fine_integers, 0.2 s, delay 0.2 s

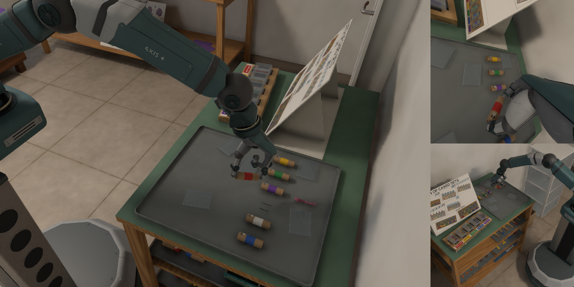R 220 -650 94, -32 16 -93, 56 -76 -32, 37, tips 15 10 124, 15 80 125, 6 44 65. Base. Camera -308 -801 694, 67 31 -68, 42 -91 0
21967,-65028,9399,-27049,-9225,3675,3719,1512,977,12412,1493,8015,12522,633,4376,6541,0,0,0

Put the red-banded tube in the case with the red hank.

22710,-62509,10195,-23104,-14082,5359,2265,1519,1660,12375,1541,7369,12467,631,4377,6531,-24,-1,1
